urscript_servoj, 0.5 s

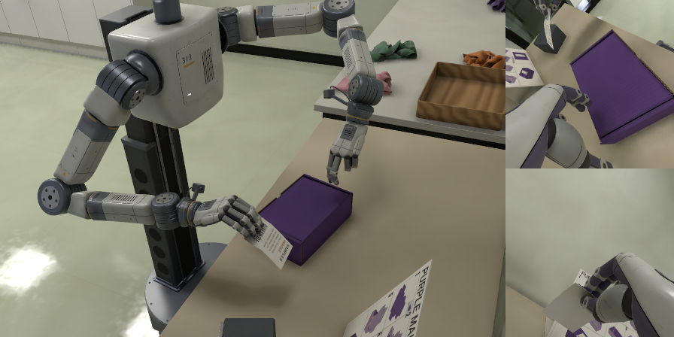R joints -28 31 7 127 117 3 -86, 478 -281 192, 85 17 -50, 49 10 87, 0, tips 15 45 123, 20 57 125, 4 56 125, -13 52 121, -27 54 110. L joints 95 31 -110 88 118 -52 -51, 539 68 157, 1 14 -99, 9 99 14, 85, tips 15 3 125, 24 -97 125, 7 -97 125, -10 -40 66, -22 -39 59. Torso joints 721. Base. Camera 984 -989 964, -47 67 -57, 84 54 -7
servoj([-0.4909, 0.5495, 0.1140, 2.2165, 2.0359, 0.0454, -1.5041]) # right
rq_move(255) # right
set_thumb([0.015, 0.045, 0.123]) # right
set_index([0.020, 0.057, 0.125]) # right
set_middle([0.004, 0.056, 0.125]) # right
set_ring([-0.013, 0.052, 0.121]) # right
set_little([-0.027, 0.054, 0.110]) # right
servoj([1.6553, 0.5379, -1.9249, 1.5322, 2.0663, -0.8999, -0.8906]) # left
rq_move(30) # left
set_thumb([0.015, 0.003, 0.125]) # left
set_index([0.024, -0.097, 0.125]) # left
set_middle([0.007, -0.097, 0.125]) # left
set_ring([-0.010, -0.040, 0.066]) # left
set_little([-0.022, -0.039, 0.059]) # left
set_torso([0.721])
set_base([0.000, 0.000, 0.0000])

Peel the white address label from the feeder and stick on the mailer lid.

servoj([-0.3635, 0.4064, -0.3819, 2.3168, 1.9567, 0.5288, -1.8400]) # right
set_thumb([0.016, 0.052, 0.121]) # right
set_index([0.020, 0.050, 0.122]) # right
set_middle([0.005, 0.052, 0.123]) # right
set_ring([-0.013, 0.052, 0.120]) # right
servoj([1.6565, 0.5385, -1.9245, 1.5332, 2.0665, -0.9001, -0.8900]) # left
rq_move(29) # left
set_little([-0.021, -0.039, 0.060]) # left
